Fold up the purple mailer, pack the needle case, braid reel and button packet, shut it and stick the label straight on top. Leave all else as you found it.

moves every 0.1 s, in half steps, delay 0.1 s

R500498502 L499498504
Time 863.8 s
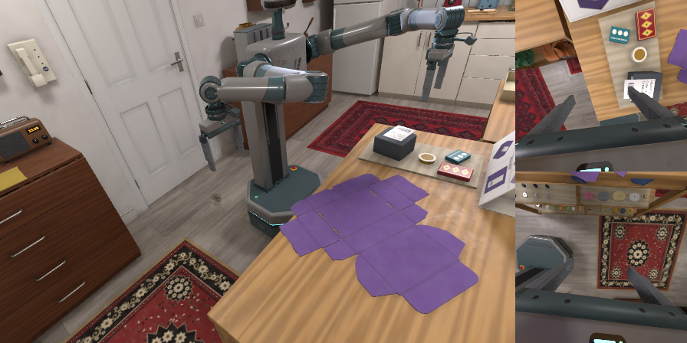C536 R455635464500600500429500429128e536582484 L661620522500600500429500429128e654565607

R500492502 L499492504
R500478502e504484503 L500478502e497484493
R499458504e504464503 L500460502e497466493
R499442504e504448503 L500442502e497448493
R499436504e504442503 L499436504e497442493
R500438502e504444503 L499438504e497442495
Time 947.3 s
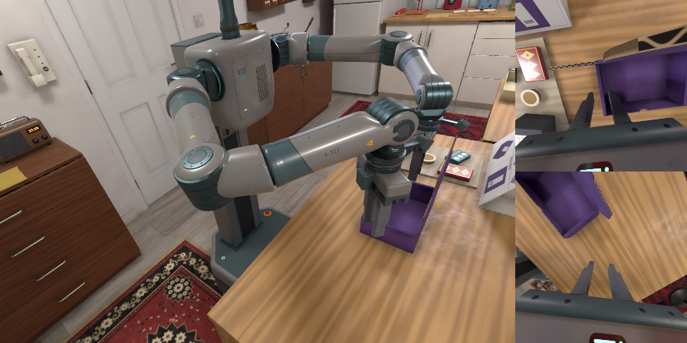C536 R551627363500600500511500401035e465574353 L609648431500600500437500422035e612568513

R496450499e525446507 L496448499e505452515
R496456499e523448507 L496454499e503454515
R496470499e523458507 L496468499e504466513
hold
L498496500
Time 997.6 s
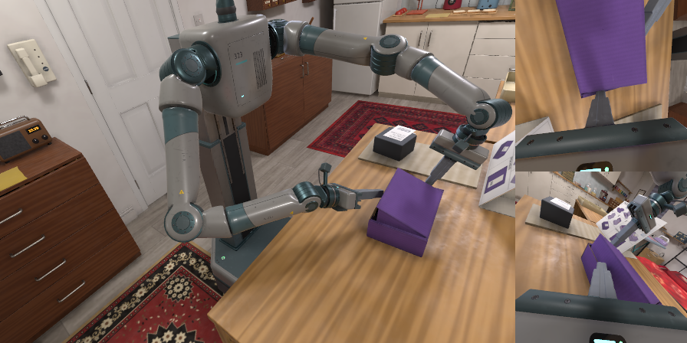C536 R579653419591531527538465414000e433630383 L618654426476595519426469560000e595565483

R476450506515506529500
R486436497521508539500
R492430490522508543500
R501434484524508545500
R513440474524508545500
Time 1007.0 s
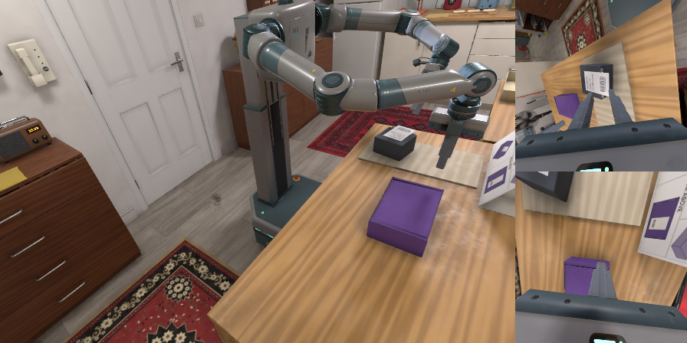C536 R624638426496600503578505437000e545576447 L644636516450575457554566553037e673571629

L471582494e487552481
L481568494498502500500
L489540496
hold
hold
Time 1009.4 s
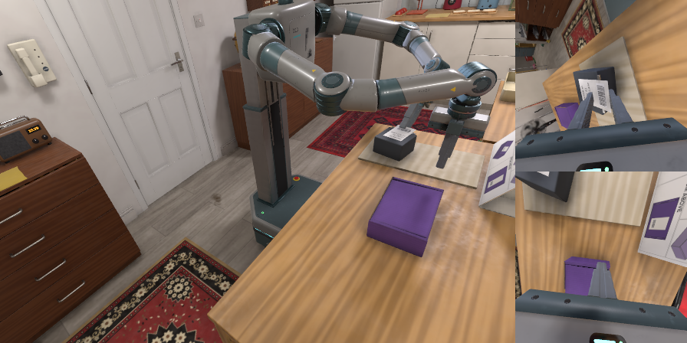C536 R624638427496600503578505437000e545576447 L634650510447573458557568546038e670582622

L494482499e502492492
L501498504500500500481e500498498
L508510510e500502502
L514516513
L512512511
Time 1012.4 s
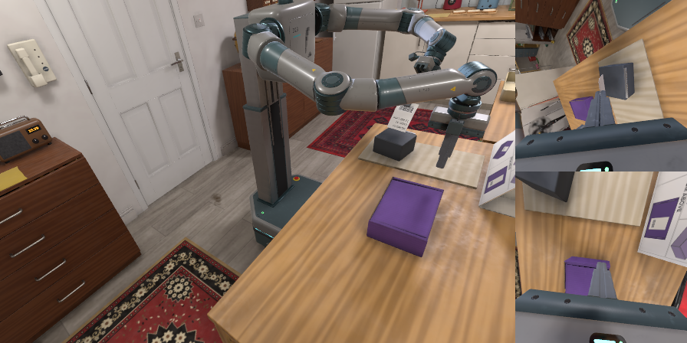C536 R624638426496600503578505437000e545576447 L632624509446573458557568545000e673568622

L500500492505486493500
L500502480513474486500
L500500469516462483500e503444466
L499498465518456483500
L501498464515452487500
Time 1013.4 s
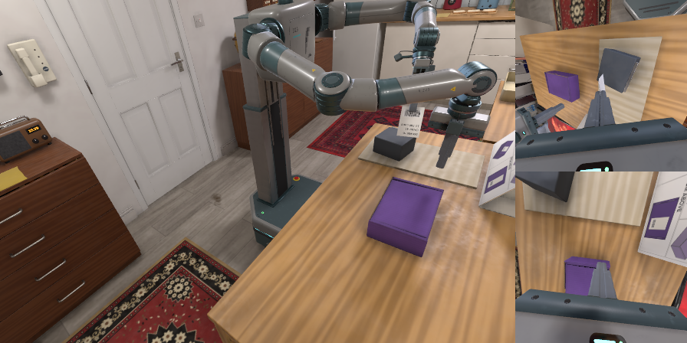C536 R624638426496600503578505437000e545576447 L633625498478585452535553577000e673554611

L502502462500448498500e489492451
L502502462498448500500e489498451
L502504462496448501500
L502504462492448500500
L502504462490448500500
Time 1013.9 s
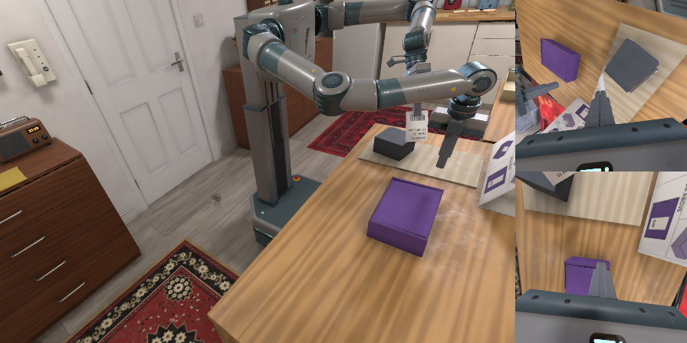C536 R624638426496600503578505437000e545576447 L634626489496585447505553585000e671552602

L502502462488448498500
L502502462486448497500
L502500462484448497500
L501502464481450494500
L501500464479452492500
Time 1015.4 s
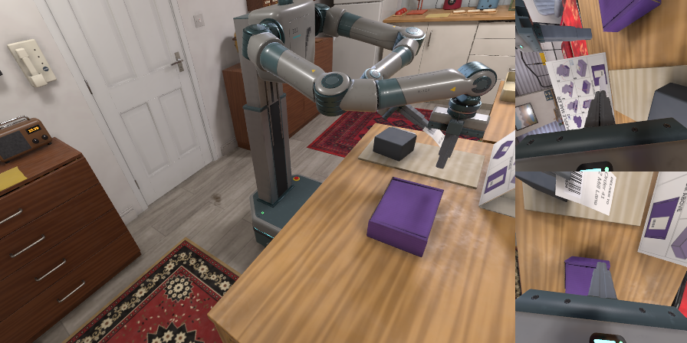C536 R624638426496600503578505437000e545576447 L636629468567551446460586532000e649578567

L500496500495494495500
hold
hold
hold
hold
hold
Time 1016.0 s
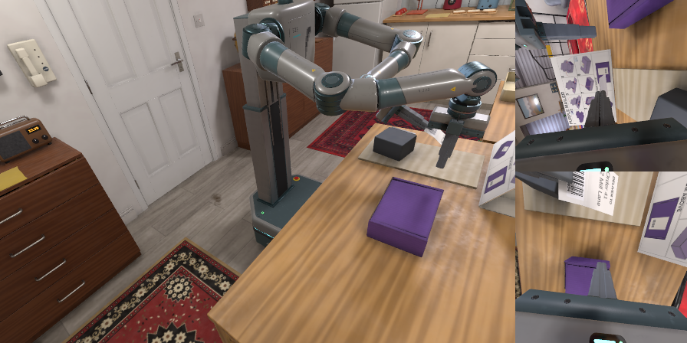C536 R624638426496600503578505437000e545576447 L636628467571547447462588528000e646579563

L501500504
hold
hold
hold
hold
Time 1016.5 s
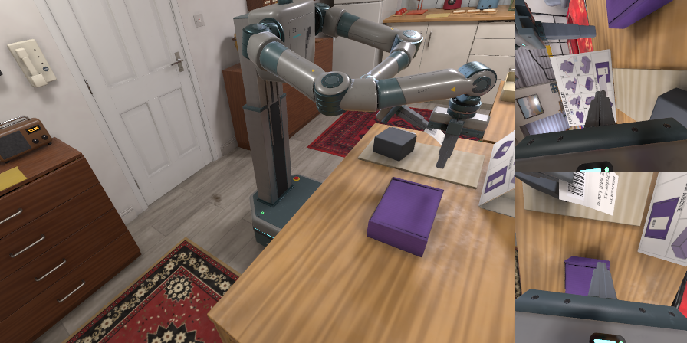C536 R624638426496600503578505437000e545576447 L636629467571547447462588528000e646580563

B500497500
B500490500
B500479500
B500467500
B501456500
B501448500
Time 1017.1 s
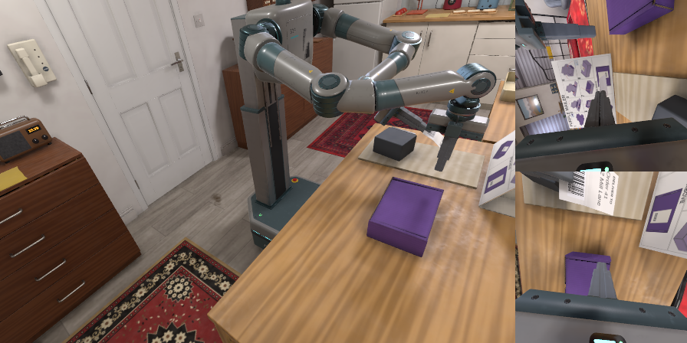C536 R620637421495600502578505437000e540576441 L632629462570547447462588528000e641580557

B501441500
B501436500
B501434501
B500434501
B500435500
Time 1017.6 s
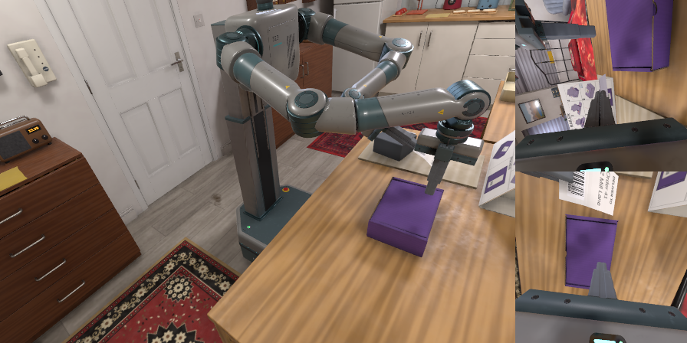C536 R600638396496600503578505437000e521576416 L612629437571547447462588528000e622580533

B501438500
B501444500
B501452500
B500461500
B500471500
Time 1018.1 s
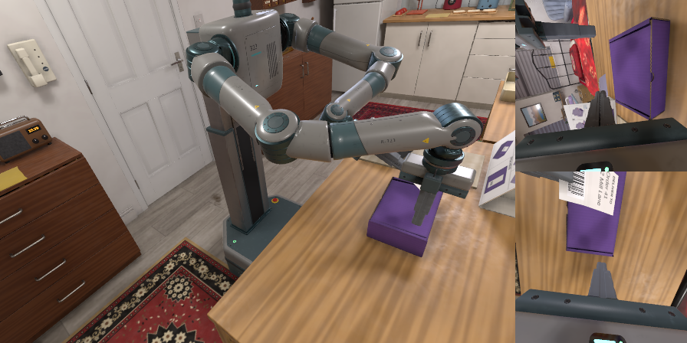C536 R581638371496600503578505437000e502576392 L593629412571547447462588528000e603580509

B500482500
hold
hold
hold
hold
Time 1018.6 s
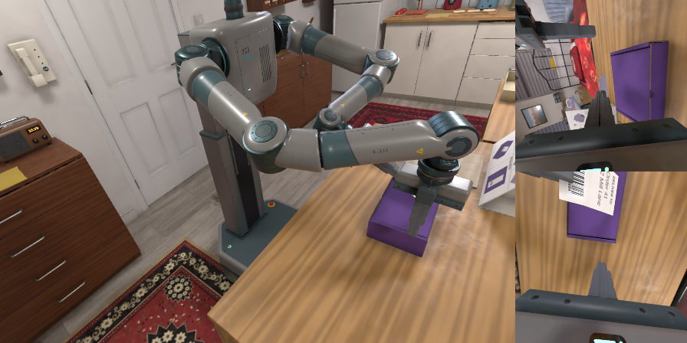C536 R576638365496600503578505437000e497576386 L588629406571547447462588528000e598580503

hold
hold
hold
hold
hold
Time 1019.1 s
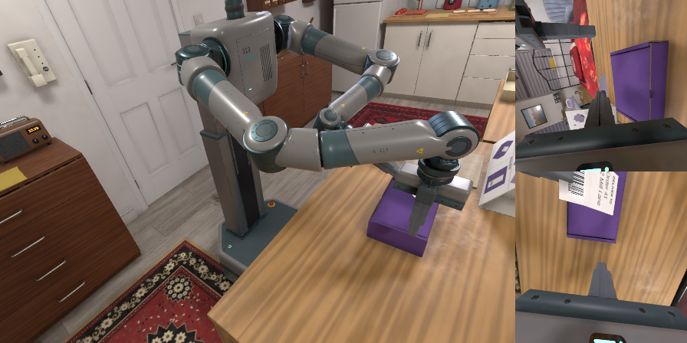C536 R576638365496600503578505437000e497576386 L588629406571547447462588528000e598580502

R525504538 L496526499
R551512569500498500500 L491554494
R576518599502496500500 L491566494
R584520609 L494558499
R584520611502496502500 L491546506
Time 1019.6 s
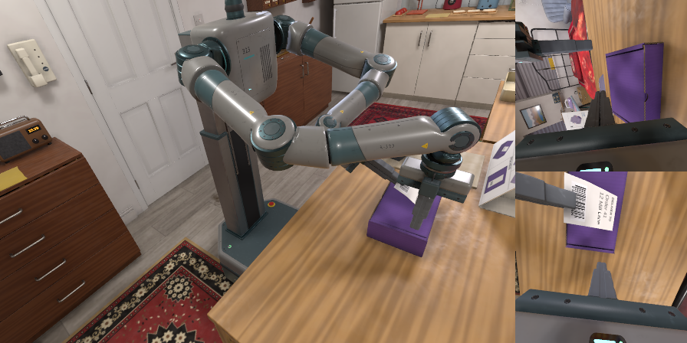C536 R582640373496600503578505438000e502577389 L588635405571547447462588528000e596584502

R579520607500496502500 L486540511
R567522593500496500500 L483540515e488524500
R552526576 L485538515
R531540551498498498500 L486540511
R512550533 L488538510
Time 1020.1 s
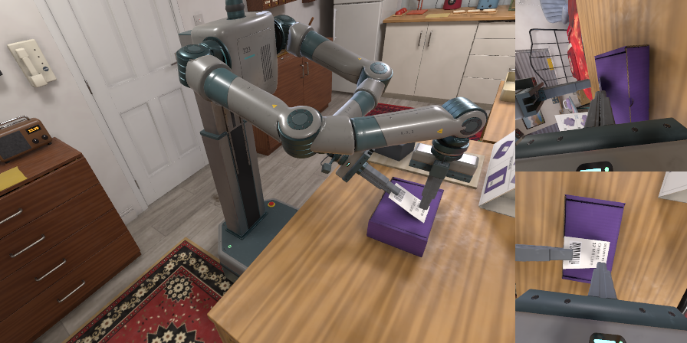C536 R597644391494600504580507440000e516579402 L586643407571547447462588528000e593589502

R501546516497500495500 L491528506
R496536509 L495514505
R497526505
R497522504498500498500
hold
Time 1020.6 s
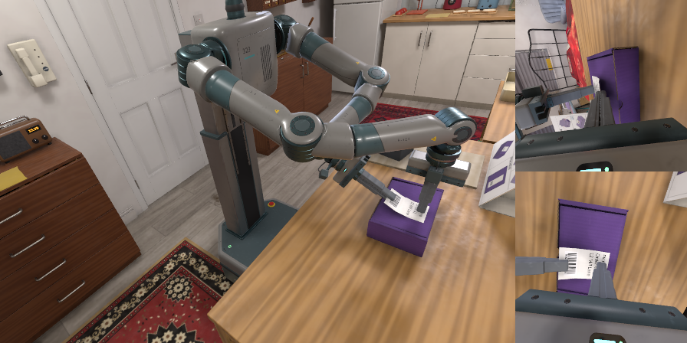C536 R599652396496600502580504440000e516584404 L584649408571547447462588528000e592593502

L500498502500500500512
L500496502
L497492504
L490492510
R498504502498500498500 L480492516
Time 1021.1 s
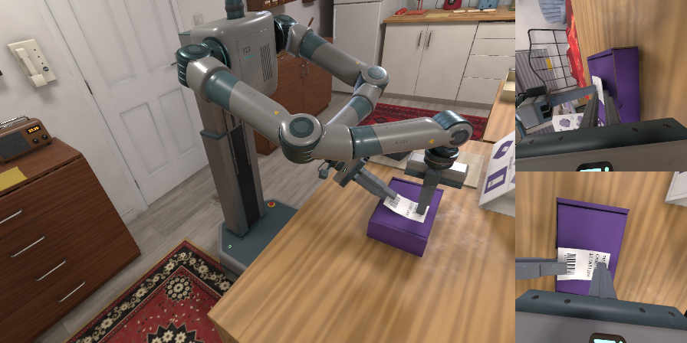C536 R599654397497600502580503440000e516585404 L584649408571547447462588528012e592593502

R498504502495500493500e488504489 L471492523
R498506502492500488500 L474490529502500500512
R498506502492500490500 L500476551505504505500
R498504502 L534460576510510510513e579454567
R498492502 L562444596513514515500e609430599
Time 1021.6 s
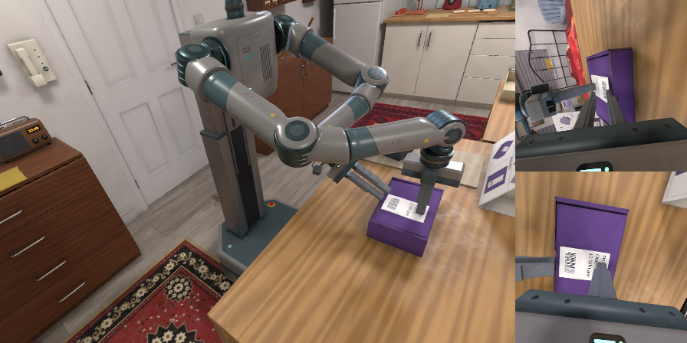C536 R599654397502600499580497440000e513586401 L579648413570548447462588529024e593593503

R493480507 L575438607517516518513e615418619
R468478526 L576434609516516520500e608414632
R442482544 L569436603516516520500
R443496542 L548450577
R462508527
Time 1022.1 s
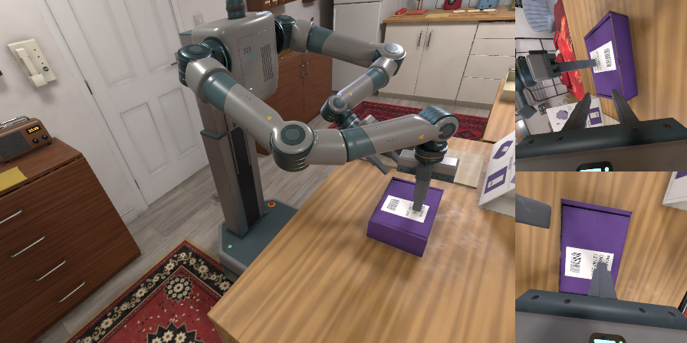C536 R596652399503600497580496440000e508587398 L593637432558561446456579541050e613578526

R483518513 L509488518
R495522503
R498518502
L500498502
R497494504 L500498502500500500500
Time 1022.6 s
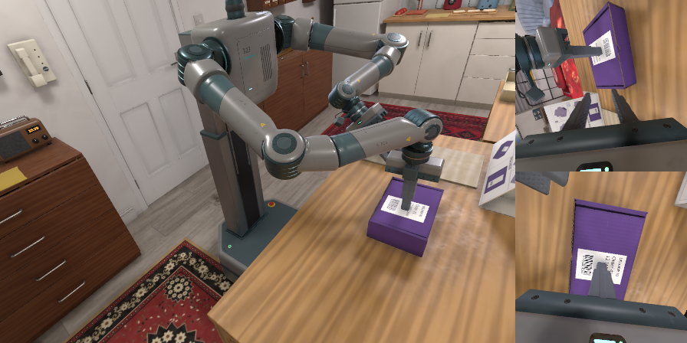C536 R591655402503600498580496440000e504590396 L596633438555564446454577545050e618574533

R493482507
R469480524
R445482540
R445496540
R462506527
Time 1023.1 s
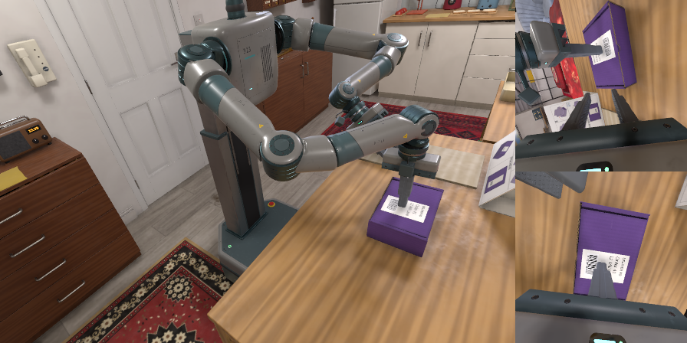C536 R589653404503600498580496440000e502591394 L597633438555564446454577545050e618574533

R486516511
R495522505
R500518502
hold
R498506502
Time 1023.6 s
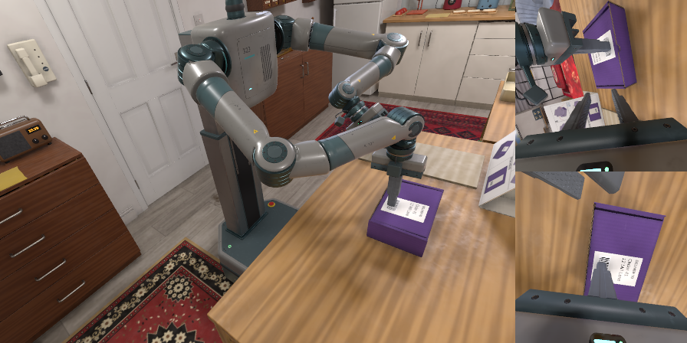C536 R584655408503600498580496440000e498594394 L597633438555564446454577545050e618574533

hold
hold
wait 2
R496466499
R491430494500500500514
R474406476e484452468
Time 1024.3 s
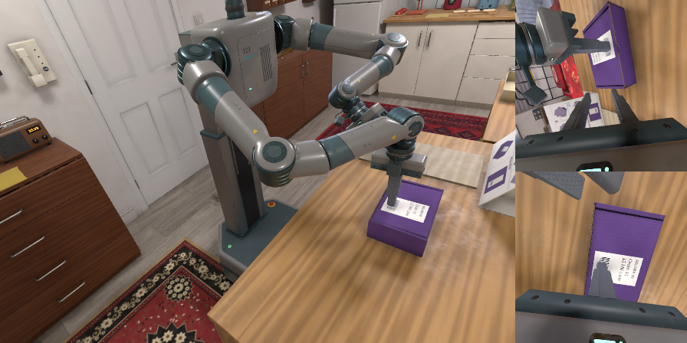C536 R583654408503600498580497440003e498594394 L597633438555564446454577545050e618574533

R451408458500500500518
R427422437
R412432419500500500518
R401438411
R403444411
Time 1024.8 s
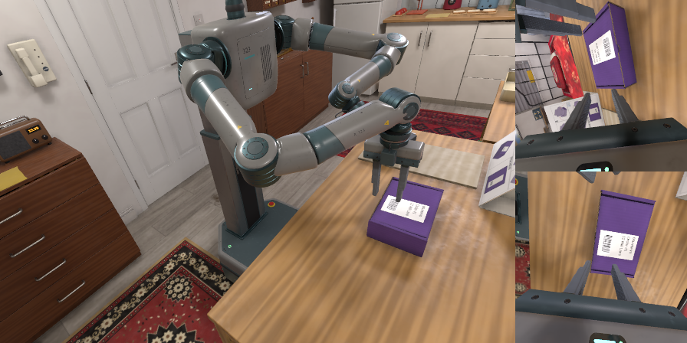C536 R572637397503600497580496440051e490585385 L596633438555564446454577545050e618574533

R429460437
R458476465
hold
R496496499
hold
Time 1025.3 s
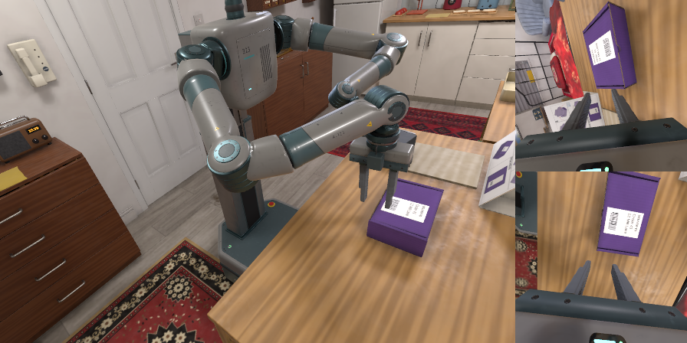C536 R562631387503600498580496440051e477581378 L596633438555564446454577545050e618574534

hold
hold
hold
hold
hold
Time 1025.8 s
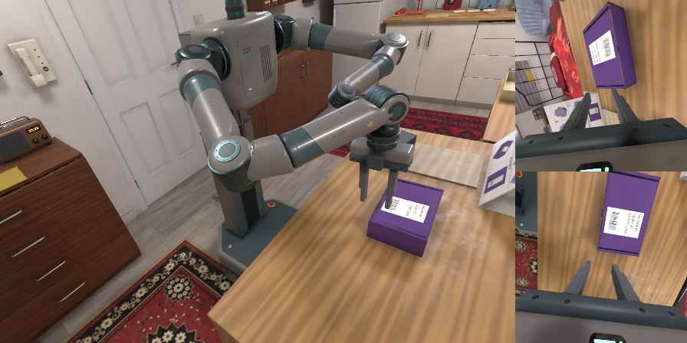C536 R561631387503600498580496440051e477581378 L596633438555564446454577545050e618574533

hold
hold
hold
hold
hold
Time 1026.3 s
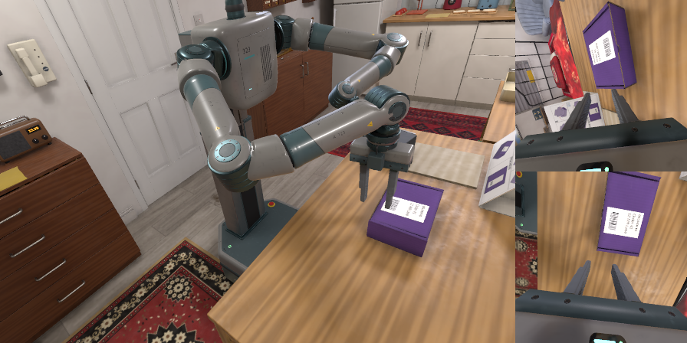C536 R562631387503600497580496440051e477581378 L596633438555564446454577545050e618574533

done
